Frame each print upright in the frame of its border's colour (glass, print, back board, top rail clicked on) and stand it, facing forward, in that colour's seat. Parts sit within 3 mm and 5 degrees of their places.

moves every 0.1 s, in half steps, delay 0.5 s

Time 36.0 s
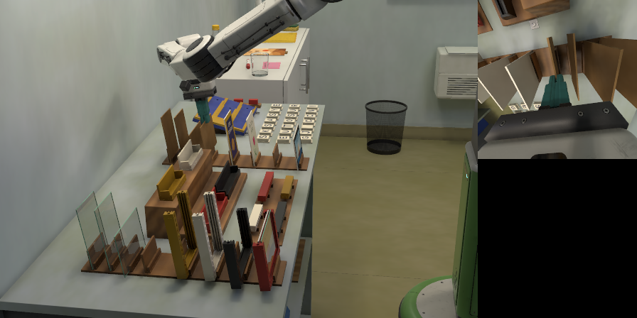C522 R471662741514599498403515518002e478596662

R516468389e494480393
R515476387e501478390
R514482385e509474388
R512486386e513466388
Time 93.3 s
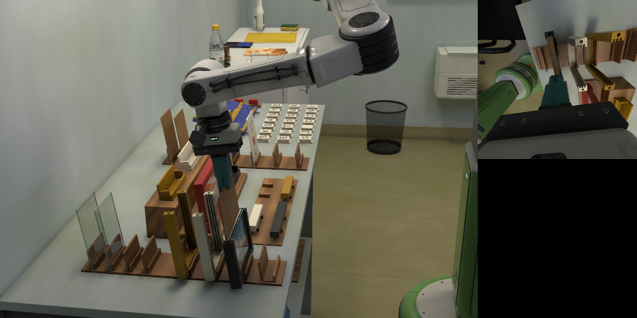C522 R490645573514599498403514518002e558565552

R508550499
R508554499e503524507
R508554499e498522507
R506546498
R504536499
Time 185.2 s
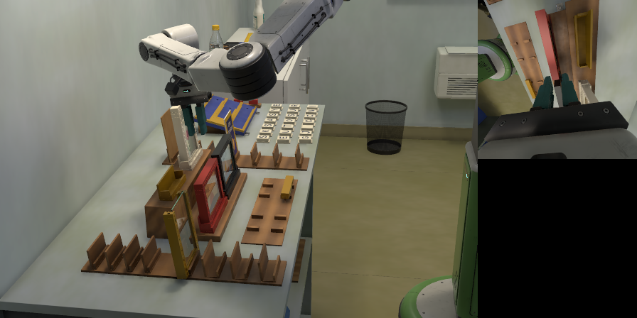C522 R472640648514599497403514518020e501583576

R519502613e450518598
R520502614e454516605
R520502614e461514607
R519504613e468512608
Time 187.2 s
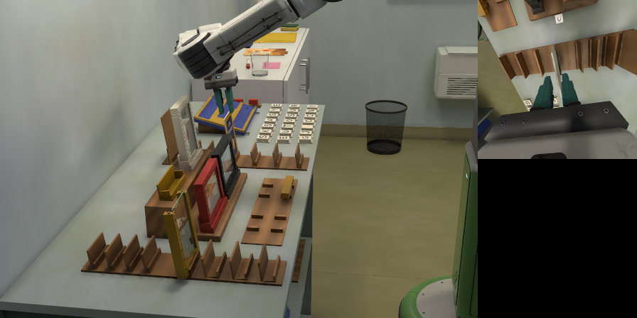C522 R488657739514599497403515518020e476593658

hold
R499502498
hold
hold
hold
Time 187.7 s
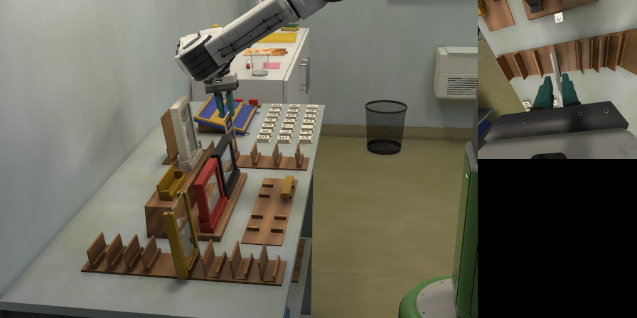C522 R489659739514599498403514518020e476594658

R500500500500500500496
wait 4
R502498499500500500496
hold
R500498500500500500497
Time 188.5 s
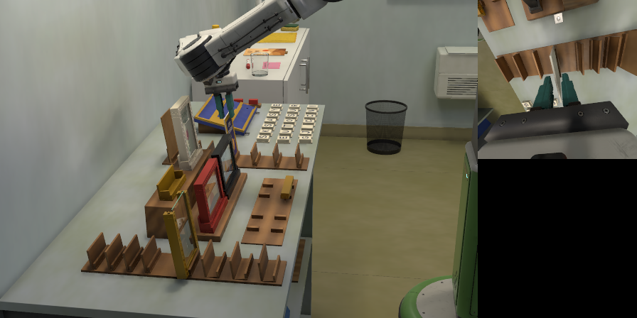C522 R488659739514599498403514518020e476595658

hold
R500500500500500500497
hold
R500500500500500500497
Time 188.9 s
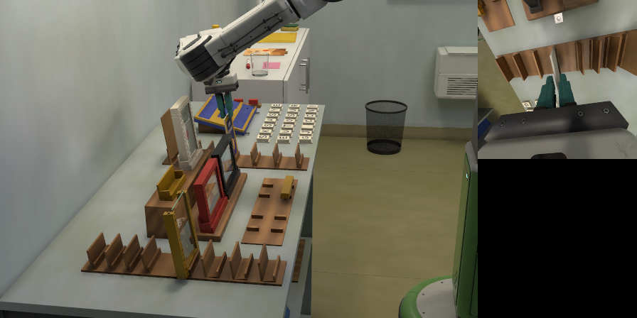C522 R489659739514599498403514518012e477595658

hold
hold
R500500500500500500505
hold
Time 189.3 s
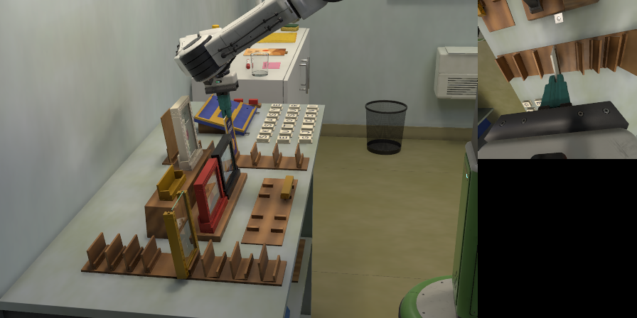C522 R488659739514599498403514518003e476595658

hold
hold
hold
hold
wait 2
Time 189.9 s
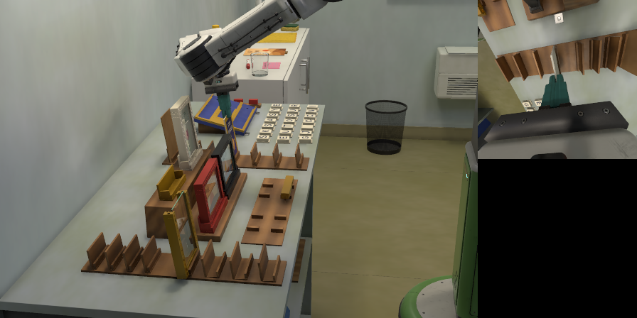C522 R488659739514599498403515518002e476595658

hold
R500502500
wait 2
R498492501
R498478501
R492454497
R489438487500500500505e478470487
R481430462
R477428438
R471434419
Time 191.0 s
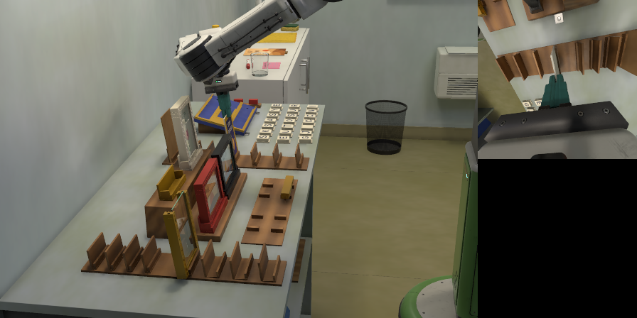C522 R488658739514599497403515518002e476595658

R472442408
R469452401e492478405
R470458398e495472403
R471464395e495456397
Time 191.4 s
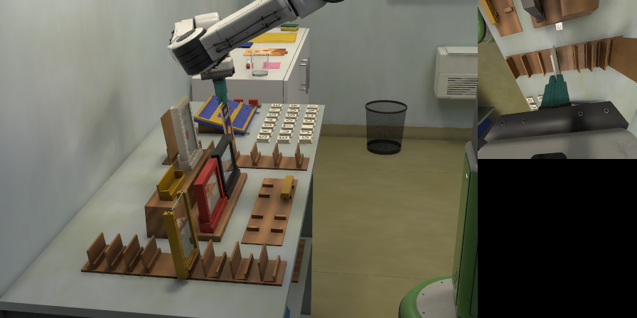C522 R485645733514599498403514518002e473590654

R473466395e501452397
R472468393
R472472393
R472474393e528462399
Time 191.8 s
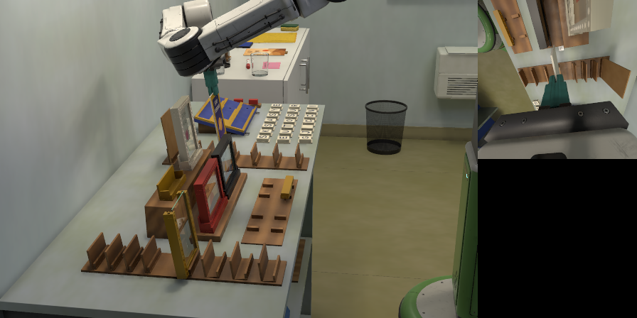C522 R479634714514599498403514518002e470585636

R472474393e530442399
R473474390e540448401
R473474390
R476476391
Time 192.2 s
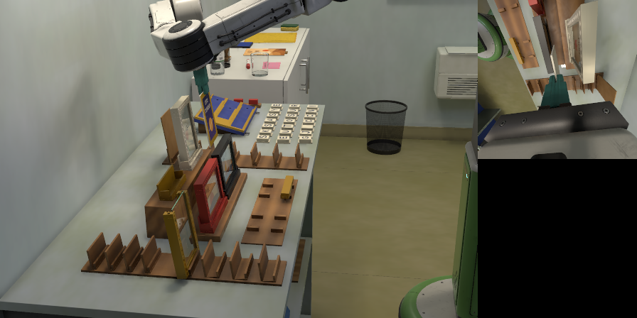C522 R473627691514599498403514518002e471577614

R477476393499500503500
R478474391
R481472389e564470433
R484470391e566466436
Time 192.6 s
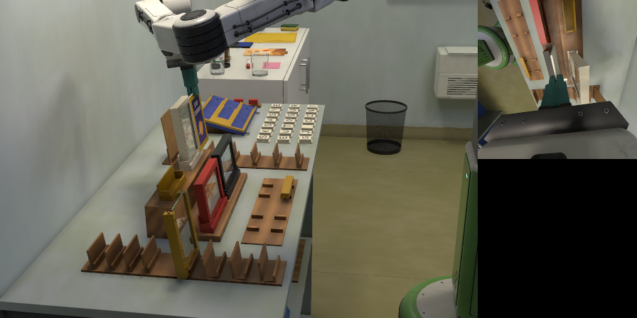C522 R468621668514599498403514518002e479568592

R487470392e567472445
R487470392
R487472392e560488462
R484474391e558494467
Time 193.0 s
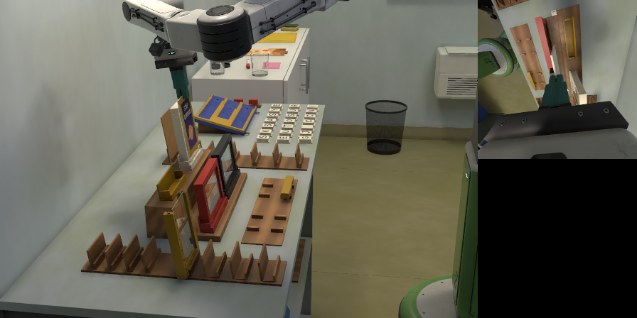C522 R463616645513599498403513518002e492564575

R483478389e554498473
R485484388e550482474
R486496390e548474475
R488512395e542472480
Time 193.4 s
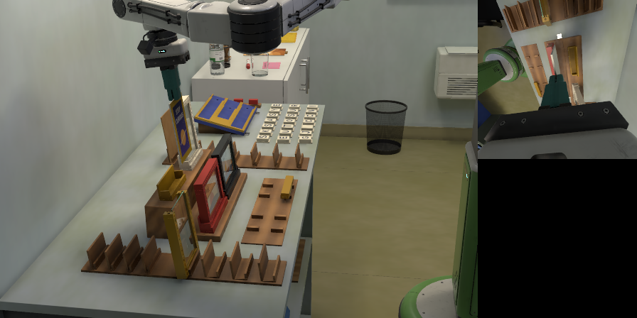C522 R460610622513599498403513518002e506558563

R492528407e536492486
R500542432e527508492
R503550458
R504544481
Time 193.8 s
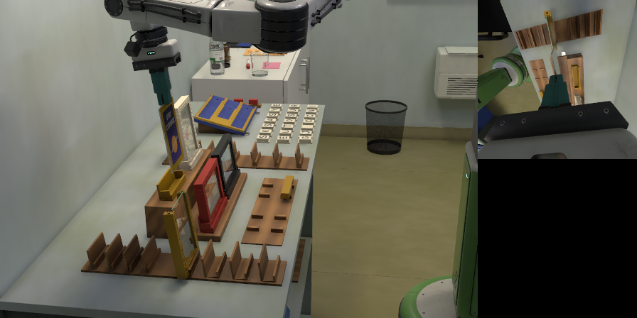C522 R457606598513599498403514518002e518556557

R504528494
R503514501
hold
hold
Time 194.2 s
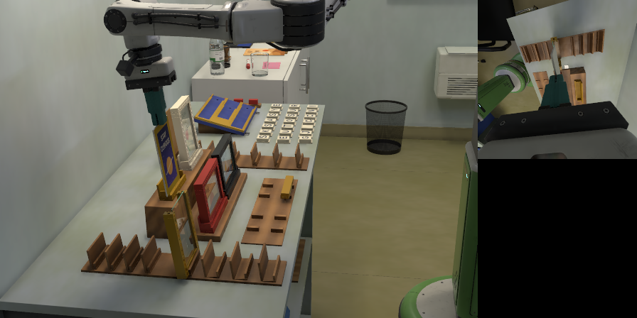C522 R457613581513599498403514518002e526554554

hold
hold
R503500501
R504500500
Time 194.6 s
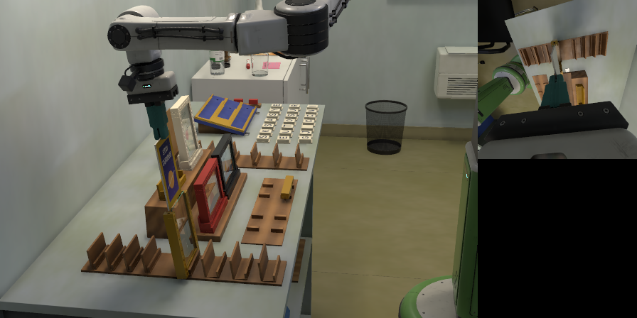C522 R457618579513599497403513518002e527557554

R504502500
R503504501
R503506501
R502508499
R502508499
R502506499
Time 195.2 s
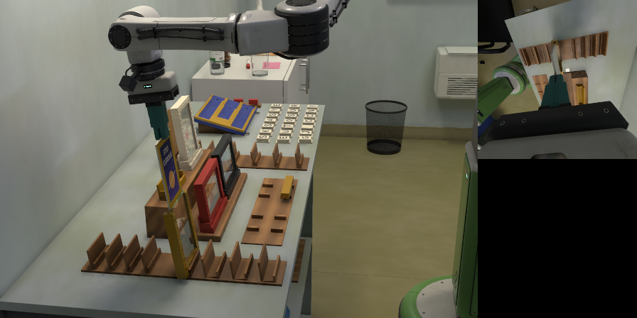C522 R458619579513599497403513518002e528558554

hold
R500502500
hold
hold
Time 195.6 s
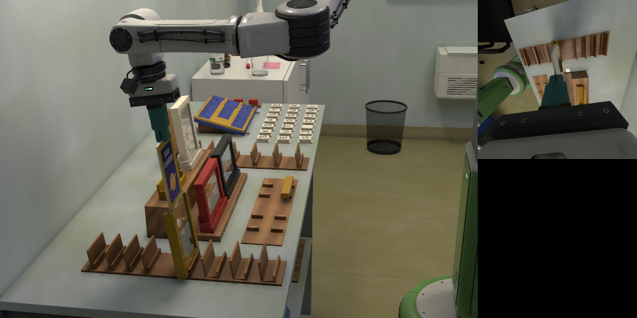C522 R458620579513599497403513518002e528558554

hold
R503514501
R504532500
R508552499
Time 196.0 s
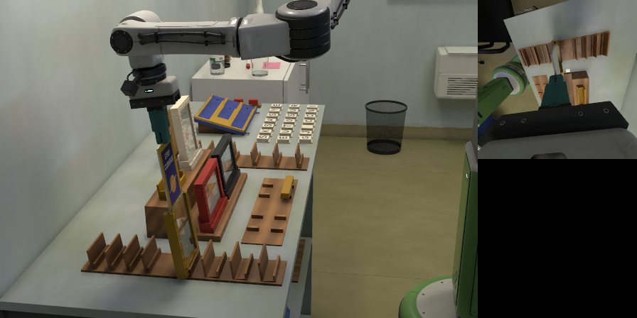C522 R458621579513599497403513518002e528559554

R510566498
R510574498499500498500e505534507
R507576497e503530507
R510574498
R510572498
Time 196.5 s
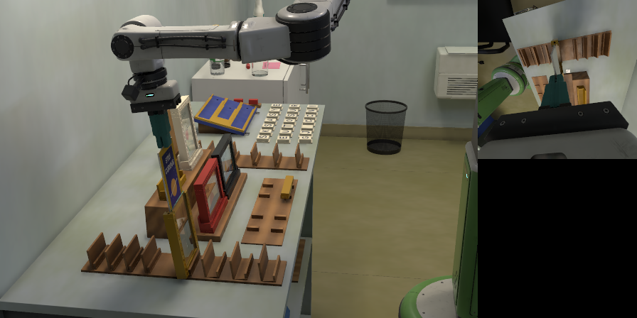C522 R458624579513599497403514518002e529561554

R508558499
R504540499
R504522499
R503514501
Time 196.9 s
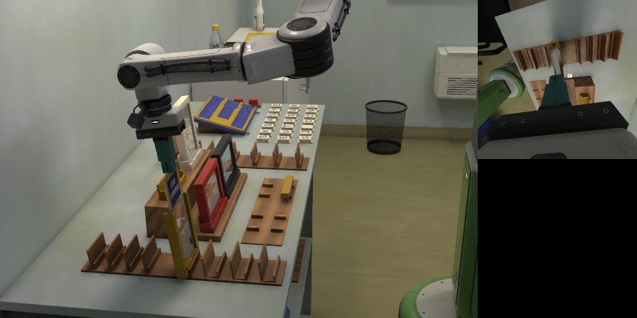C522 R460637579514599497403514518002e530568556

hold
R500500500
hold
hold
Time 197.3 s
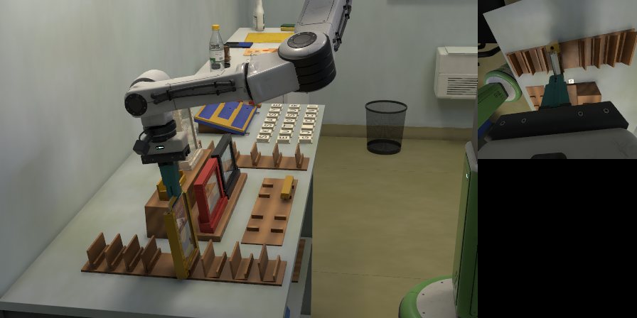C522 R462652578514599497403514518002e531575557

hold
R500498500500500500518
hold
hold
hold
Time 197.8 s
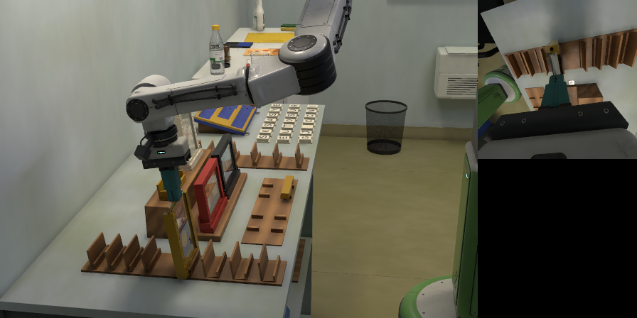C522 R462654578514599497403514518002e531576558

hold
hold
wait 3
R498490501
R497482503
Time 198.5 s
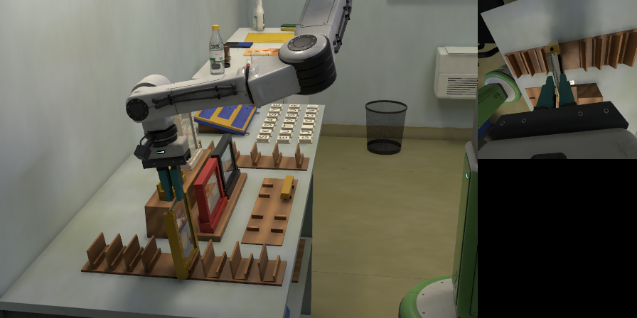C522 R462654578514599497403514518017e531576558

R497480508
R497482514
R493484533
R488484554
R483484579e458498514
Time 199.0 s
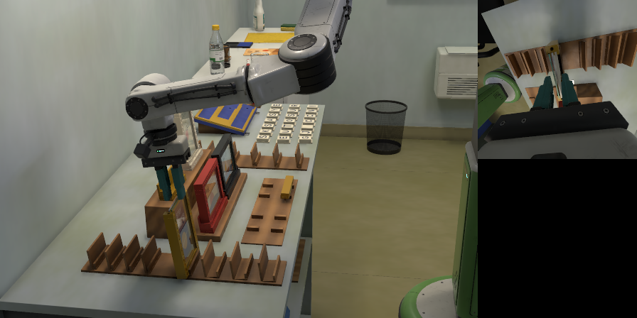C522 R462652578514599497403514518020e531576558

R481482595
R480482604
R479484607
R478484607
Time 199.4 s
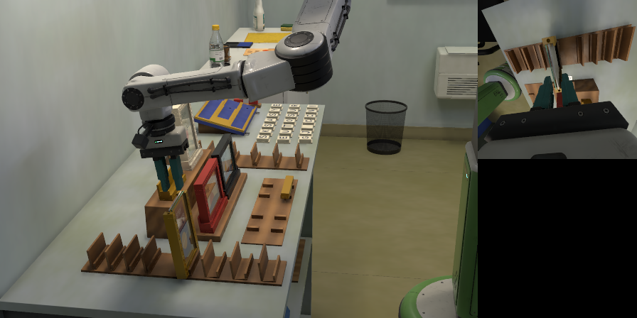C522 R461649584514599497403514518020e529574558

R477484609
R479484608e426502547
R479484608
R478484607
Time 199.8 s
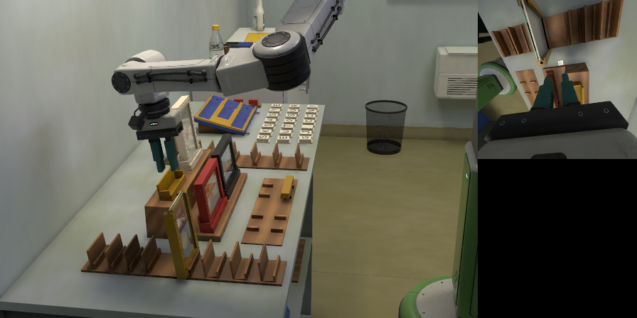C522 R456645604514599497403514518020e519575562

R479484608
R479484608
R479486608e432496575
R477486607
